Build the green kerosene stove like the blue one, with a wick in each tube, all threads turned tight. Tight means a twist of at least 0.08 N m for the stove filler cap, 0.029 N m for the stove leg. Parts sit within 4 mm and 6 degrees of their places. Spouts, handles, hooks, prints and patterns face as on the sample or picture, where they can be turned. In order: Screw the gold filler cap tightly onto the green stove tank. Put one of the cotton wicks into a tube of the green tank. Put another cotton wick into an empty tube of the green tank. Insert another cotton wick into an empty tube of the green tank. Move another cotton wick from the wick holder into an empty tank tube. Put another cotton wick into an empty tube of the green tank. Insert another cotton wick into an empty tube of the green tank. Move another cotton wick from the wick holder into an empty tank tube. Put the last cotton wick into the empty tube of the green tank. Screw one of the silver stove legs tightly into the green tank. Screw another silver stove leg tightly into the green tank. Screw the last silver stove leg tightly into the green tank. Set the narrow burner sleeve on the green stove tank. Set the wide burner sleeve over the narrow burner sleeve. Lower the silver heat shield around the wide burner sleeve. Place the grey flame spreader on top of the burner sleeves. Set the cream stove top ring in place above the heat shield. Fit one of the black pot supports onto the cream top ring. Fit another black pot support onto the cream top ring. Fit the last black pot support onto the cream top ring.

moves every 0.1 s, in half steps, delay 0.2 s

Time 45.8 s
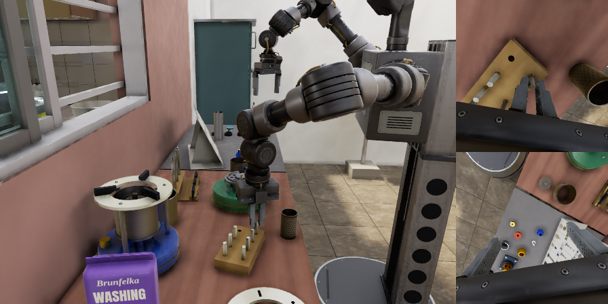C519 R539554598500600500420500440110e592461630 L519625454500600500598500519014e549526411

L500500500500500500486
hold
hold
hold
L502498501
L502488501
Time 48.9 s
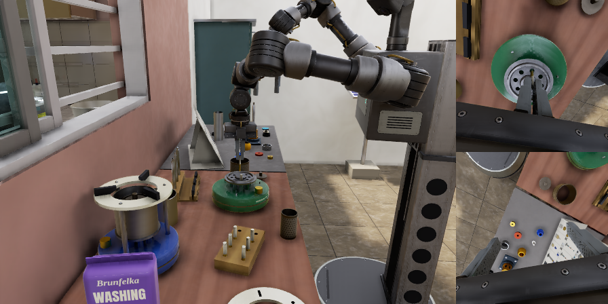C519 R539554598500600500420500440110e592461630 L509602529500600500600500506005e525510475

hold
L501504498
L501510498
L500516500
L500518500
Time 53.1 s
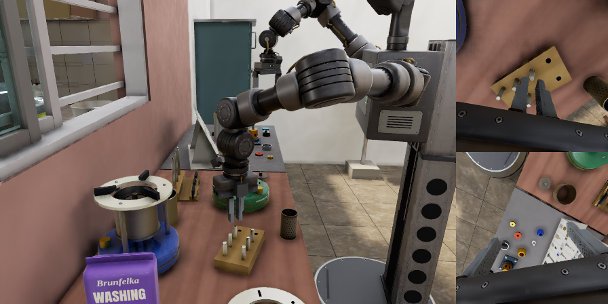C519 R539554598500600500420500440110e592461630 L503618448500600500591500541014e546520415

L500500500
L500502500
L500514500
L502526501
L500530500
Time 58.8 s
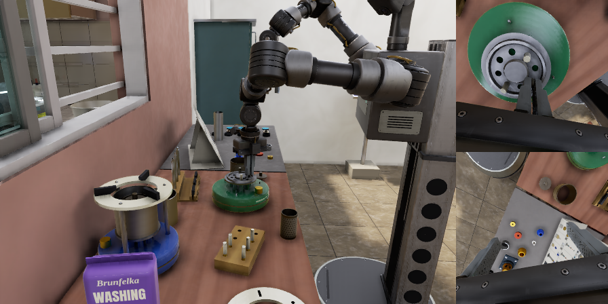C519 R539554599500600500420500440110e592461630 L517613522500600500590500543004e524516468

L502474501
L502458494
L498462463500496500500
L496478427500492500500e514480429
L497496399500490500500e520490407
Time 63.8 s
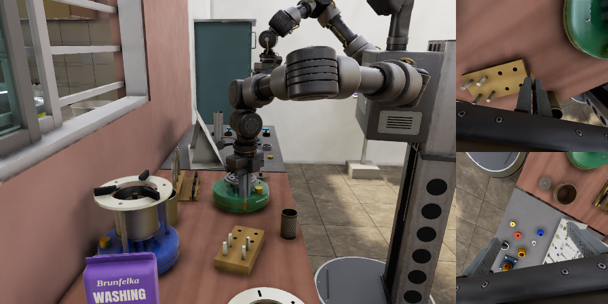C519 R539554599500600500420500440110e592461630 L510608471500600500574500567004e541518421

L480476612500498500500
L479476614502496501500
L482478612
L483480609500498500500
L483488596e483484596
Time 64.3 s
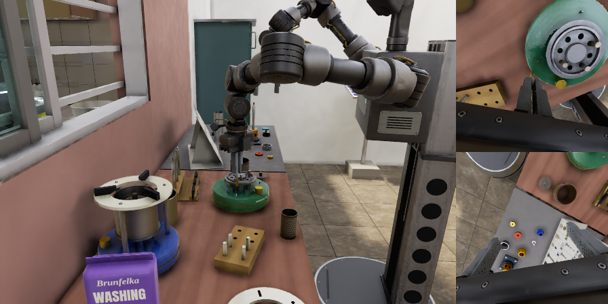C519 R539554599500600500420500440110e592461630 L505602501500600500572500569004e530511446

L485498578499498502500e491482580
L492506548e496490547
L496512522502500501500e498500525
L498510506e498506506
hold
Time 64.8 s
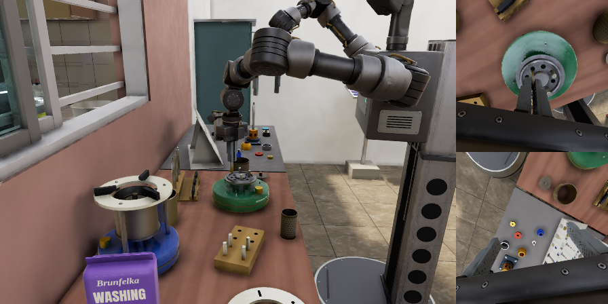C519 R539554599500600500420500440110e592461630 L502601521500600500572500570004e526508468

hold
hold
L502506501
L500512500
L500516500
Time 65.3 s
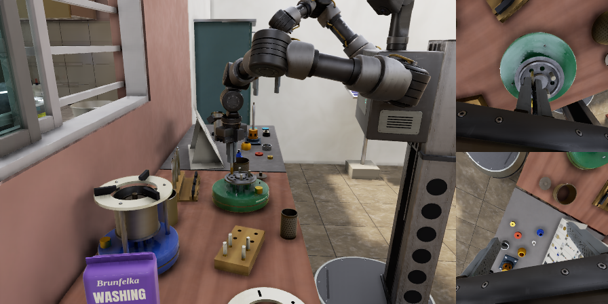C519 R539554599500600500420500440110e592461630 L502602521500600500572500570004e525509469

L498518499
L500526500
L500534500
L502548501
L500558500
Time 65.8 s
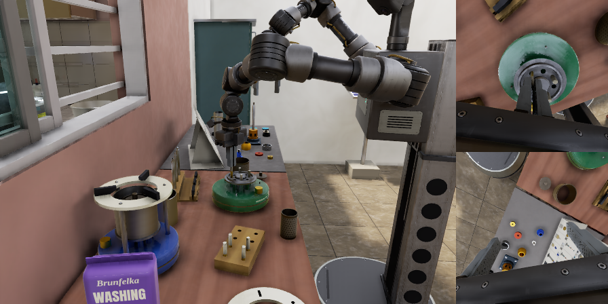C519 R539553599500600500420500440110e592461630 L502605521500600500572500570004e525512470

L500552500
L500540500
L500528500
L500522500500500500500
hold
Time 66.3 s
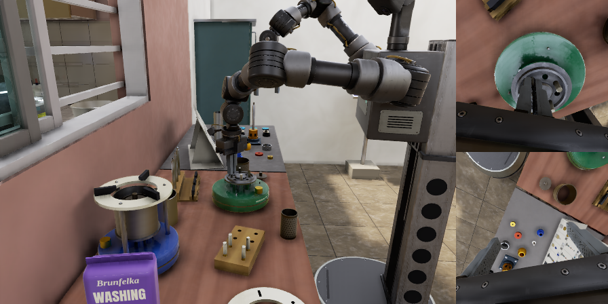C519 R539554599500600500420500440110e592461630 L502612521500600500572500570004e524517470

hold
L500520500
L500524500
L500524500
L500524500
hold
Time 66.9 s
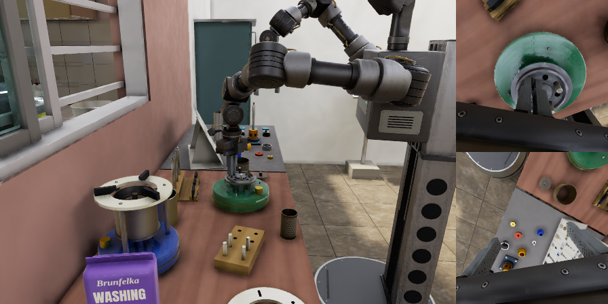C519 R539553599499600500420500440110e592461630 L502613521499600500571501570004e524517471

hold
hold
L500510500501500498510
L500502500
L500500500
L500494500
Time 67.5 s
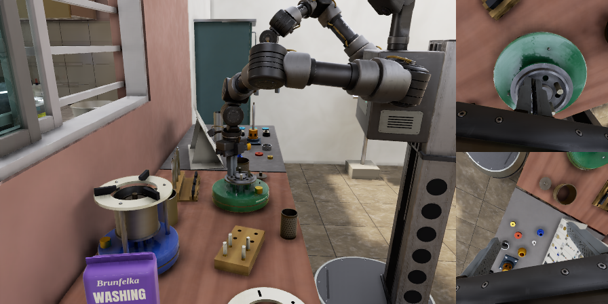C519 R539554599500600500420500440110e592461630 L502614521500600500571500570004e524518471

L502474501
L501458496
L499462468
L499478432500502500500
L497494406e515484421
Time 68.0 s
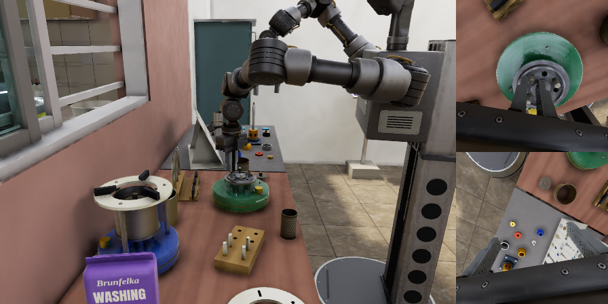C519 R539553599500600500420500440110e592461630 L502608520500600500572500570014e524515470

L499504396500502500500
L499508394500502500500
L499510394500504500500
L497512393
L497512393500502500500
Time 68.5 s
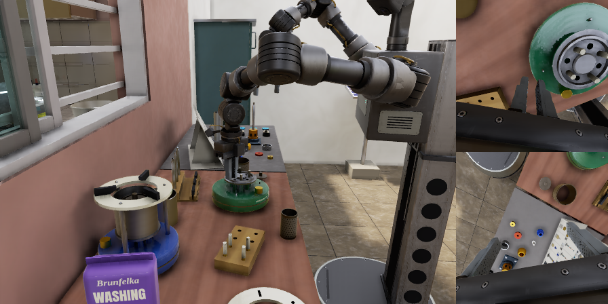C519 R539553598500600500420500440110e592461630 L501608495500600500573500569014e529512450

L499512394500502500500
L499510394
L499512394498502499500
L497512393498502499500
L497514395500502500500
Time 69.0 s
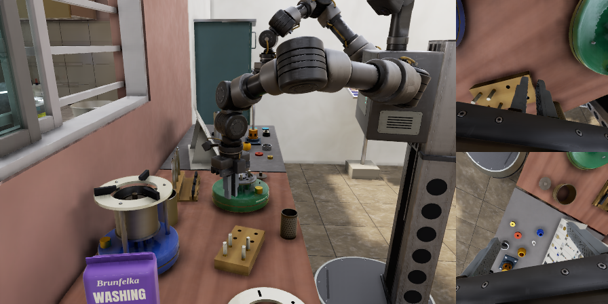C519 R539554598500600500420500440110e592461630 L501611467500600501574500567014e537514428

L497516399500502500500
L499520417499502502500
L500522439e521528471
L499520466e513528481
L500518483e505520491
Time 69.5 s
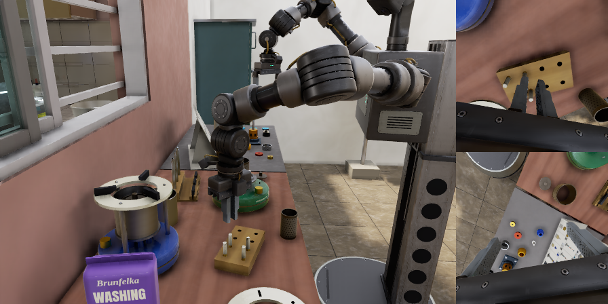C519 R539553598500600500420500440110e592461630 L500615442500600500576500565014e547518414

L499510496e501510498
hold
hold
hold
L502514501
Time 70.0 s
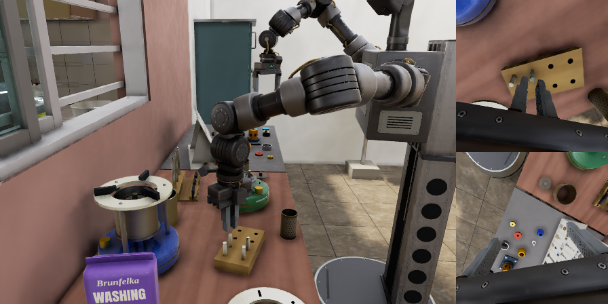C519 R539554599500600500420500440110e592461630 L500618439500600500576500565014e548523412

L502528501
L502534501
L500530500
L500520500
L500508500
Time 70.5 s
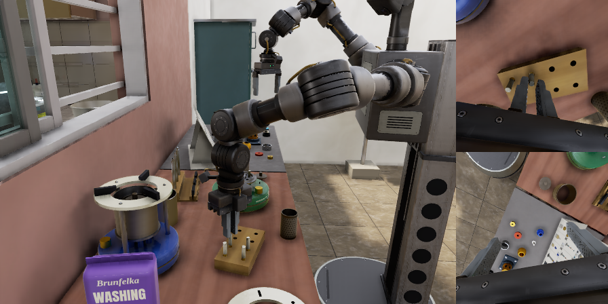C519 R539554598500600500420500440110e592461630 L500623439500600500576500565014e548525412

L500502500
hold
L500500500500500500486
hold
hold
hold
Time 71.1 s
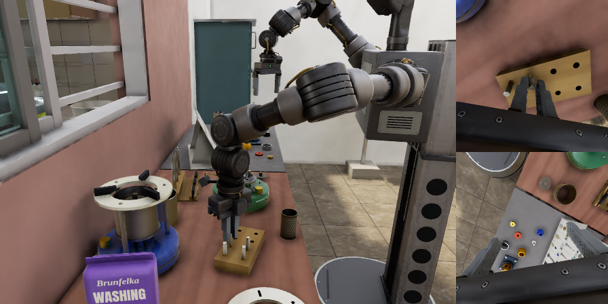C519 R539554599500600500420500440110e592461630 L500625439500600500576500565013e547526413

hold
hold
L502494501
L502482501
L500470500
L500458500
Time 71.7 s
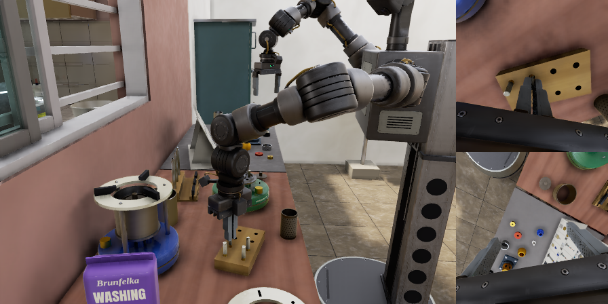C519 R539554599500600500420500440110e592461630 L500625439500600500576500565005e547526413

L502452520
L503452552501502498500
L503460582
L504466603
L505470612498502499500e459476558
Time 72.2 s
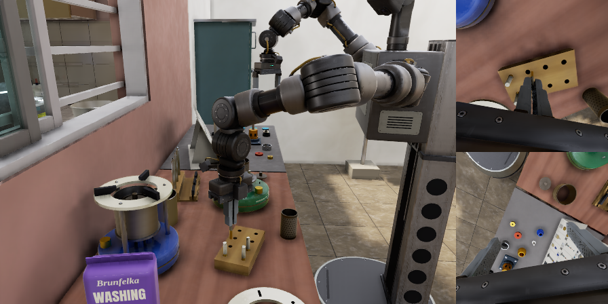C519 R539553598500600500420500440110e592461630 L500615443500600500576500565005e548521413

L506472615e459474562
L507474613500502500500e460480566
L507476613e460486571
L507476613e464470578
L508478611501502498500e468464586
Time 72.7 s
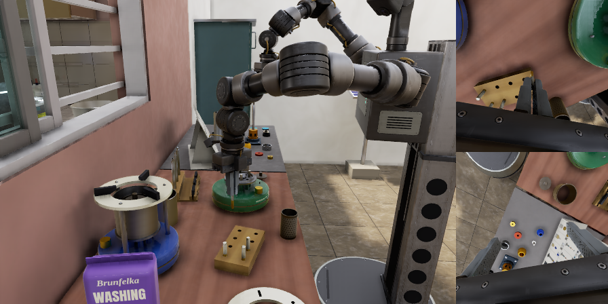C519 R539554599500600500420500440110e592461630 L502607471500600499577501564005e537516428

L505476612e471470587
L506476615500502500500
L506484604
L506494587502502501500
L502504560
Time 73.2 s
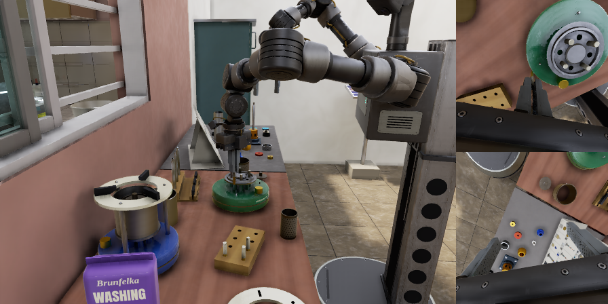C519 R539554599500600500420500440110e592461630 L503601501500600500578500563005e529509451

L501510532
L500512513
hold
hold
hold
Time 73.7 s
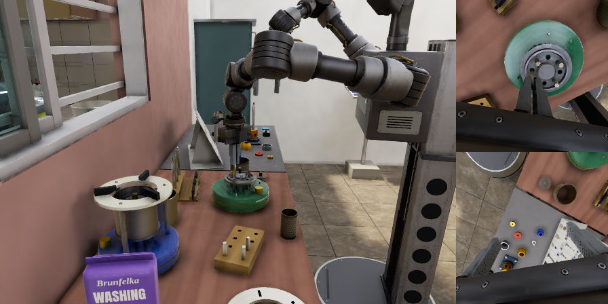C519 R539554599500600500420500440110e592461630 L504601515500600500578500562005e526510462

L502506501
L502512501
L500516500
L500516500
L500524500
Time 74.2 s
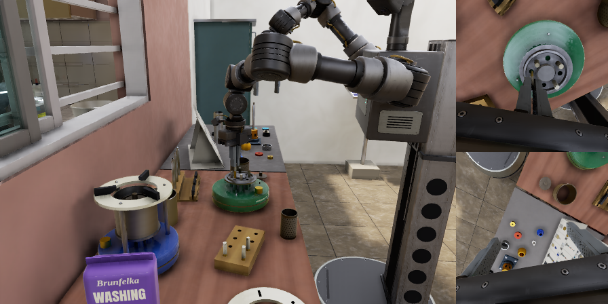C519 R539554599500600500420500440110e592461630 L504603515500600500578500562005e526511463

L500534500
L500546500
L500556500
L500552500
L500542500
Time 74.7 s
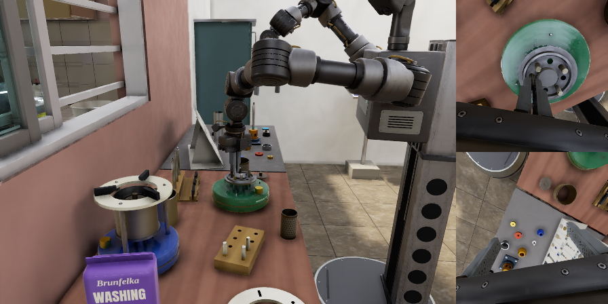C519 R539553598499600500420500440110e592461630 L504609515499600500578501562005e525515464

L500530500
L500520500500500500500
hold
L500520500
L500518500501500498510
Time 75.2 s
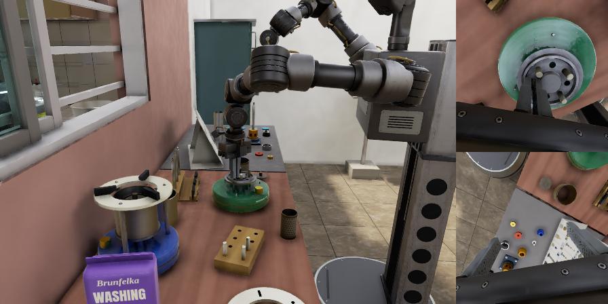C519 R539553598499600500420500440110e592461630 L504614515499600500578501562005e524519464

L500510500501500498509
L500502500
L500494500
L500490500
L502474501
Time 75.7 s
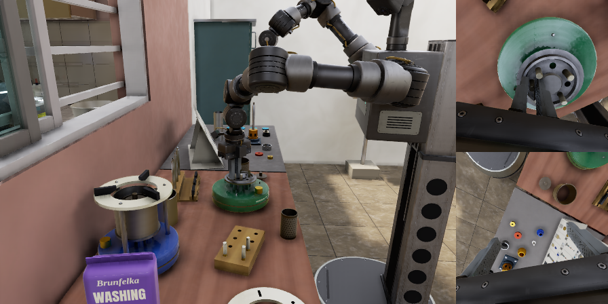C519 R539554599500600500420500440110e592461630 L504614516500600500578500562014e524519464

L502458494e506466496
L503462467
L504478434
L508494410
L509504397
